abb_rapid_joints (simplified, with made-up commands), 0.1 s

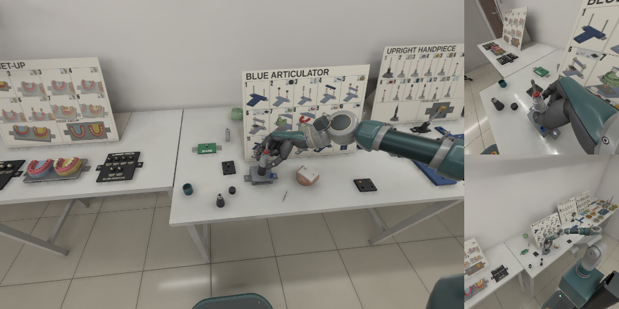R joints 92 71 -107 106 137 -39 -11, 471 -145 86, -34 59 -73, 86 51 1, 13, tips 15 29 124, 15 70 125, 6 44 74, -10 40 66, -21 39 60. Torso joints 564. Base. Head -6 49. Camera 130 -12 523, 65 -6 -75, -10 -100 0
MoveAbsJ [92.0,71.1,-107.3,105.9,137.5,-39.3,-11.2], v10, fine, tool0;
g_MoveTo 13.4;
Set_thumb [15.2,28.5,124.2];
Set_index [15.1,70.2,125.2];
Set_middle [6.5,43.6,74.5];
Set_ring [-9.9,40.1,66.5];
Set_little [-21.3,38.8,59.9];
Set_torso [564.4];
Set_base [0.0,0.0,0.0];
Set_head [-5.6,48.8];

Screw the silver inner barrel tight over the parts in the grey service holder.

g_MoveTo 0.0;
Set_thumb [16.2,44.5,119.2];
Set_index [17.1,53.2,121.2];
Set_middle [6.5,43.6,72.5];
Set_ring [-9.9,40.1,64.5];
Set_little [-21.3,38.8,57.9];
Set_base [0.0,-0.2,0.0];
